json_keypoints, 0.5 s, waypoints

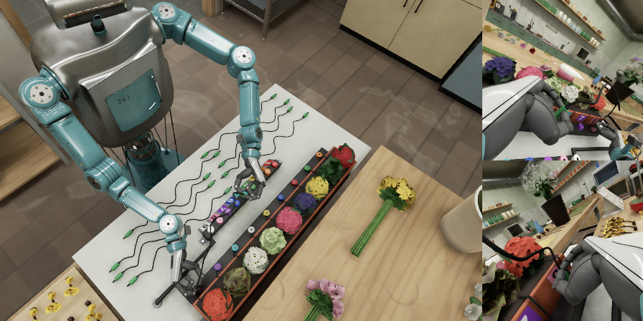R 739 -280 921, 94 17 -30, 18 -98 1, 0, tips 19 38 105, 19 53 108, 7 44 67. L 653 -4 1025, 9 -95 -30, -99 -10 3, 1, tips 18 -35 105, 18 -58 107, 6 -44 63. Base. Camera 875 -326 1945, -30 40 -87, 74 67 5
{"right": {"points": [626.6, -300.3, 957.0, 737.4, -270.4, 920.7, 741.0, -290.0, 920.9], "thumb": [19.3, 38.4, 105.0], "index": [19.2, 52.7, 107.8], "middle": [6.6, 43.7, 66.6]}, "left": {"points": [642.2, 109.9, 1060.3, 642.0, -5.2, 1025.0, 663.0, -3.1, 1024.3], "thumb": [17.8, -35.3, 105.4], "index": [18.5, -58.4, 106.9], "middle": [6.2, -44.3, 62.7]}, "base": [0.0, 0.0, 0.000]}

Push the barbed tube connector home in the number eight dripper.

{"right": {"points": [626.4, -299.5, 960.3, 736.5, -269.9, 921.7, 740.1, -289.6, 921.8], "thumb": [21.8, 61.5, 88.3], "index": [25.2, 29.6, 88.5], "middle": [6.6, 44.8, 63.0]}, "left": {"points": [644.2, 109.4, 1059.7, 644.5, -5.7, 1024.3, 664.4, -3.7, 1023.6], "thumb": [19.7, -48.7, 97.6], "index": [21.5, -44.6, 98.9], "middle": [6.3, -44.4, 62.6]}}
